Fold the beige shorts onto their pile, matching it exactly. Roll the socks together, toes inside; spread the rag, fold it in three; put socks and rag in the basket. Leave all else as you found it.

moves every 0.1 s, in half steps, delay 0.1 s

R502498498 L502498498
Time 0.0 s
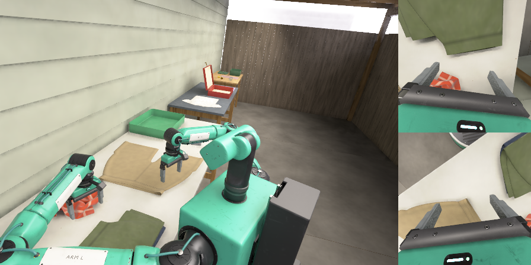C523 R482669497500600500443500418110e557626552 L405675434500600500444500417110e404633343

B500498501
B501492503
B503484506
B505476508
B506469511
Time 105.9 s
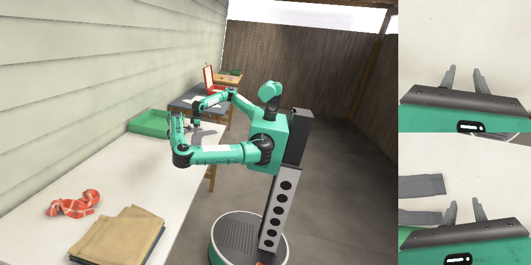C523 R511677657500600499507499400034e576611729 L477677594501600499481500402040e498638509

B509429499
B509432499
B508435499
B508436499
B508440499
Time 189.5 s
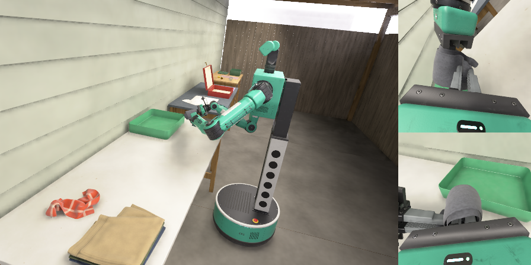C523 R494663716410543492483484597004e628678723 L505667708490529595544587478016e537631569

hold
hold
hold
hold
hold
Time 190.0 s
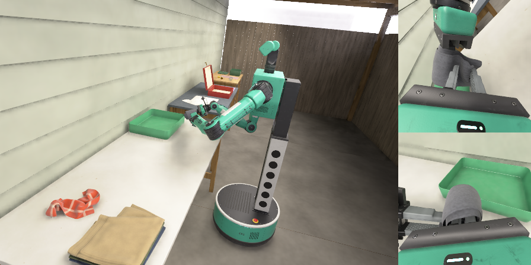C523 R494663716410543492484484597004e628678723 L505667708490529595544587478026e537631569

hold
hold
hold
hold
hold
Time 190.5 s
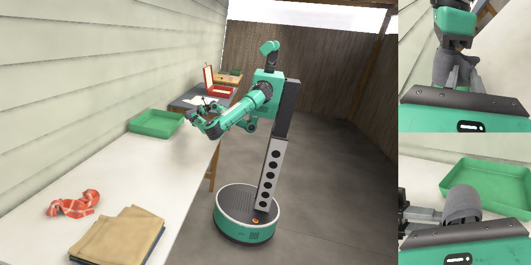C523 R494663716410543492484484597004e628678723 L505667708490529595544587478026e537631569

hold
hold
hold
hold
hold
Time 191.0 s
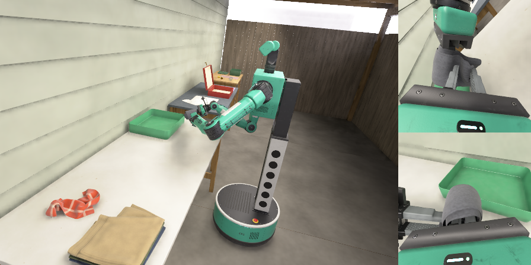C523 R494663716410543492484484597004e628678723 L505667708490529595544587478026e537631569

hold
hold
hold
hold
hold
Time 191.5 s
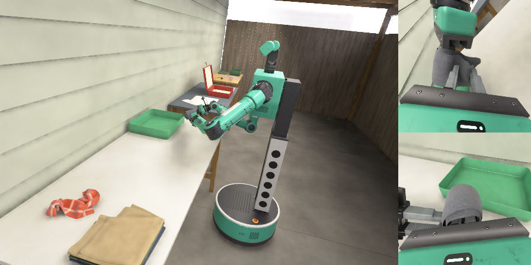C523 R494663716410543492484484597004e628678723 L505667708490529595544587478026e537631569

hold
hold
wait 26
L502496500500500502504
L503494494
L505492484
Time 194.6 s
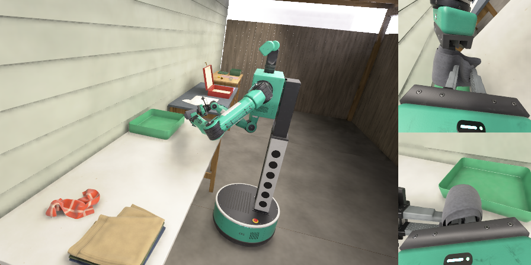C523 R494663716410543492484484597004e628678723 L505667708490529595544587478030e537631569

L506488469
L507484461
L509478457e521488462
L509474457e519484462
L507470465e515482467
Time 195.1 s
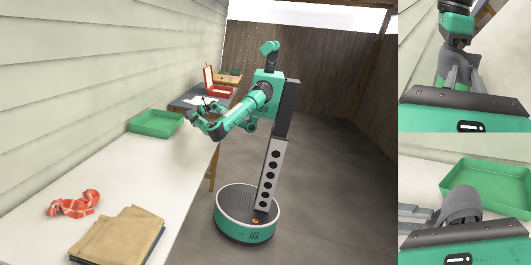C523 R494663716410543492483484597004e628678723 L506663698490529595544587478030e542628559

L506470473e510484475
L503480486e505490488
hold
hold
hold
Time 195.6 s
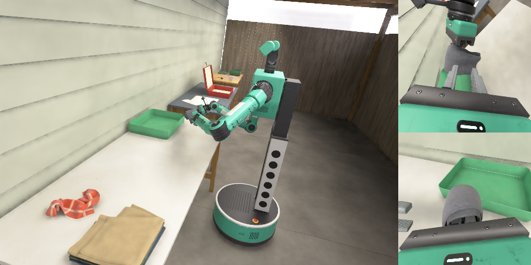C523 R494663716410543492484484597004e628678723 L507659693490529595544587478030e543625556

hold
hold
hold
hold
hold
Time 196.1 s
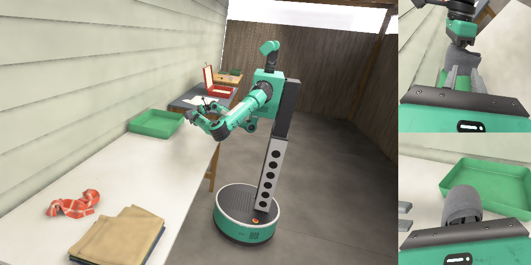C523 R494663716410543492484484597004e628678723 L507659693490529595544587478030e543625556

hold
hold
hold
hold
hold
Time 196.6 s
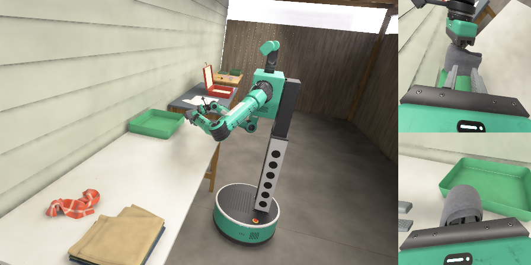C523 R494663716410543492484484597004e629678723 L507659693490529595544587478030e543625556

hold
hold
hold
hold
hold
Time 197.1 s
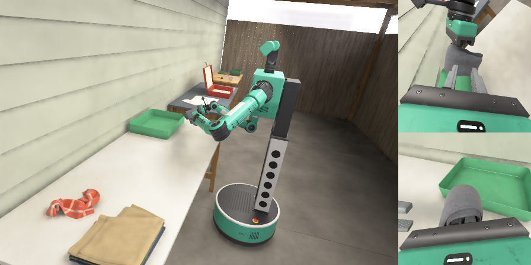C523 R494663716410543492484484597004e628678723 L507659693490529595544587478030e543625556

hold
hold
hold
hold
R504500506 L502496500498504500497
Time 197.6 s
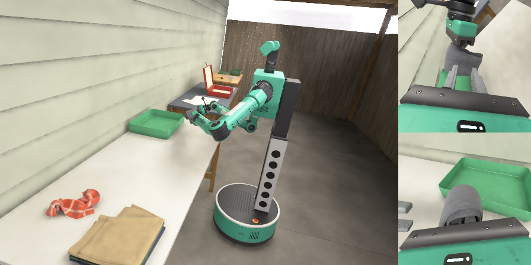C523 R494663716410543492484484597004e628678723 L507659693490529595544587478030e543625556

R505502510e501500492 L502496498496506502496
R505504512 L502496498494508504500
R503504512 L504498496495510506500
R505506516e502500500 L502496496493512507500
R505508518e503498494 L502498494493512507497
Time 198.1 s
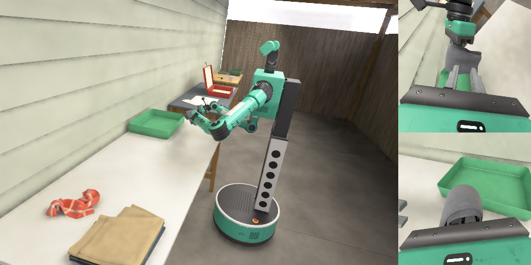C523 R495664718410543492484484597004e630678722 L506659692496532595539588472026e543625556

R505508518 L500496494493514509500
R506510520 L501498492491516509500
R506510520 L500498494489516509500
R506510522e504500498 L499498492489516509496
R506512524 L499496492489518511500
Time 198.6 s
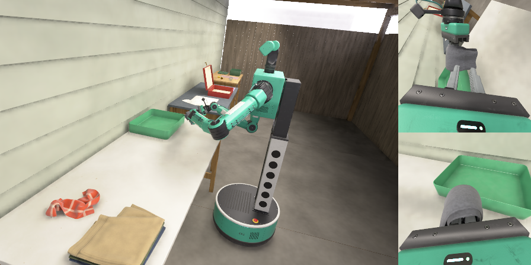C523 R496667723410543492483484597004e631678723 L506658690505540591528587460019e541623557

R508512521 L499498490489520511500
R506514524 L499498490487520511500
R506516526e504502502 L499498490487520511497
R506516526e504502502 L499498490487522513500
R506516522 L499498488487522513500
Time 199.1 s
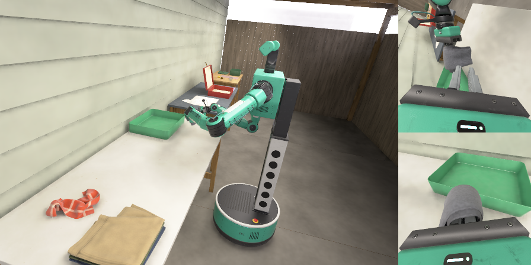C523 R497671729410543492483485597004e634679725 L505658687516551585511584447016e537620559

R504520522e504500500 L499498488485522513500
R506522522e503498486 L499500490485524513496
R506522520e503498490 L497500492485526513500
R504524520e504500506 L497500490485524513500
R501526518500500502500e505502516 L497500490483524513500
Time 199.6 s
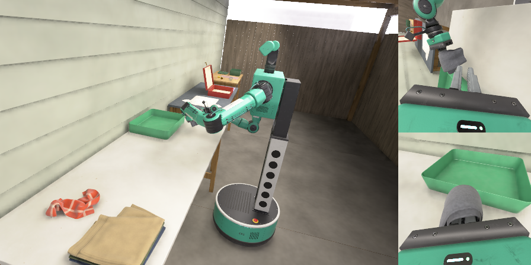C523 R497677734410543492484485597004e635679725 L504658684527563573489577437012e532616563

R501526516500500504500e508504519 L497500490483526513497
R501526514e507502517 L495502492483526515500
R503528510498500504500e507502515 L495504492485526515500
R502528504e507502511 L498504494485526515500
R502528500498500504500e507502507 L495506492483526515500
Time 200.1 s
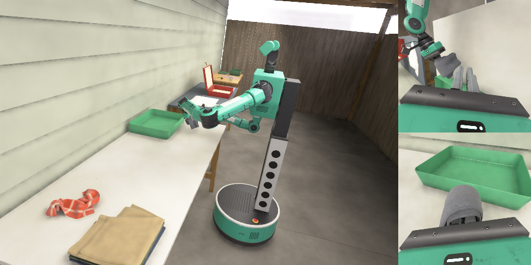C523 R497685737409541492484484597004e638680729 L502659681532576556464565433009e526612569

R502526496e506500503 L496506496485526515500
R503526490498500504500e506500500 L496506498487524515503
R503524482e505500492 L494508498489524517503
R504522478e503498486 L494508500491524517495
R504518474e502498480 L494508502491524515500
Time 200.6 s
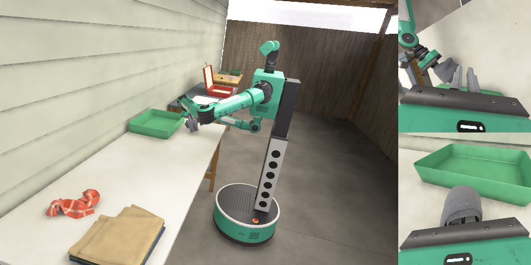C523 R497692734408538491484484598004e640679727 L500662680531586539441550437003e522609575

R506516473e501498484 L496508502491522515500
R505508482e501502510 L498504502495514510500
R503502494e501504540
Re499504558
R502498502e497502558 L502500502498500500495
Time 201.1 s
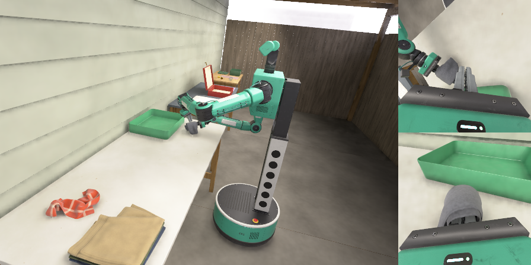C523 R498695730408539492484484597004e641680732 L499663680529591531430542443003e520608579

R503502492e498500524 L500504502496508504500
R504508478e499500486 L496508504493516511500
R505512467e499498468 L494510504491522515500
R505510467e499498468 L494510504491522515500
R506510471e500498472 L497510506493522515500
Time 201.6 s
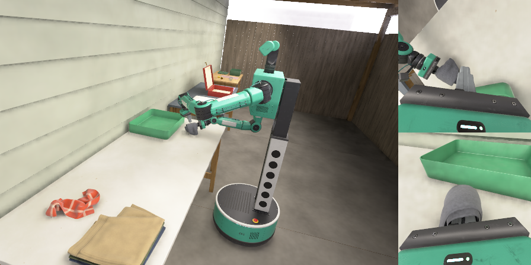C523 R498697725408538491484484597004e642680731 L497665681525594524420534450000e518606583

R506510473e500498474 L497512508493522515500
R506508473e498498474 L495510508491520515500
R504506474e498498474 L495510508491520513500
R504506476e498498476 L495510506493520513500
R504506474e498496478 L495510508493518513500
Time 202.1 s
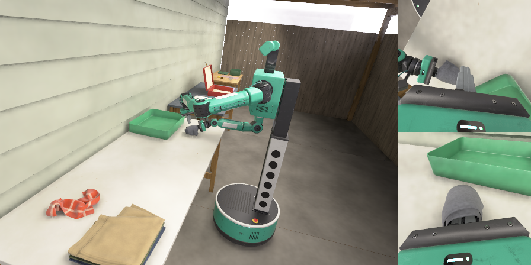C523 R499700718408538491484484597004e643679724 L496669683517598513409521464000e516605589

R504506476e498496480 L497510508493516513500
R504506478e498498480 L497510508493516511500
R504506480e498498480 L497508508495516510500
R505504482e499496482 L495506506495516510500
R505504484e497498488 L497506506495514510500
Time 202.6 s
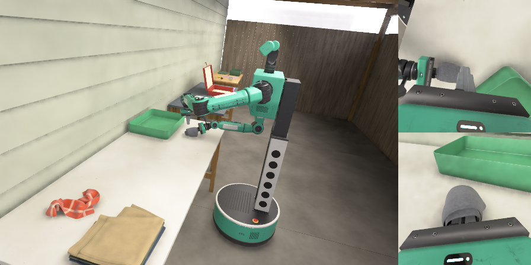C523 R499702712408538491484484597004e643678718 L494672685509599505403510478000e514604594

R505504484e498500494 L498506506495512508500
R503502490e496500500 L500504506496508504500
Re496500502
hold
hold
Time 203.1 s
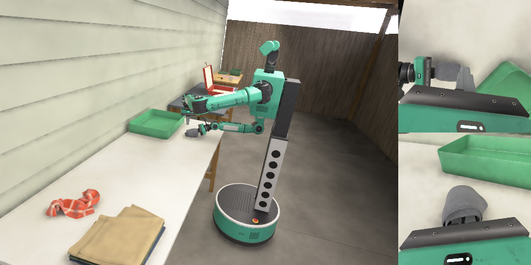C523 R500702709408538491484484597004e644678718 L493673686504600502401505485000e514604596

R502498496e496500500 L500500502498504504500
R503502490e496500500 L498504504498508506500
R503502488e496500502 L498504506497508506500
R503502492e496500504 L500502504496506504500
R502500496e496500504
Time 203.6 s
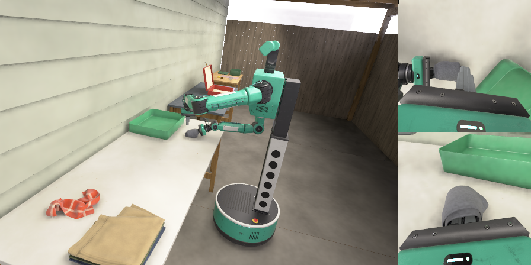C523 R500703707408538491484484597004e644678718 L492674686501600500401501489000e513604598

Re496500502 L502500500
hold
hold
L502500506
L503504512
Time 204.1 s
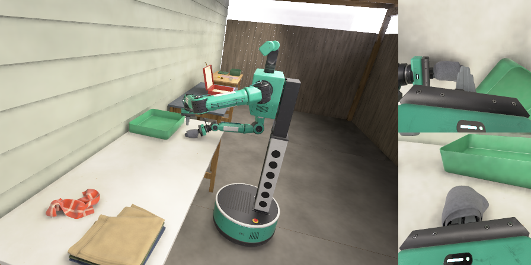C523 R500703706408538491484484597004e643678718 L492674687500600500400500490000e513604598

L505508518
L506510520
L506512522
L506514526
L504516528
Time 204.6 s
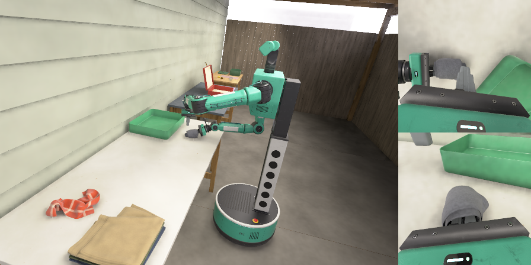C523 R500703706408538491484484597004e643678718 L493678692500600499400500490000e513606603

L504516530502502502500
L506518528
L506520528
L506524530
L506526528e501510534
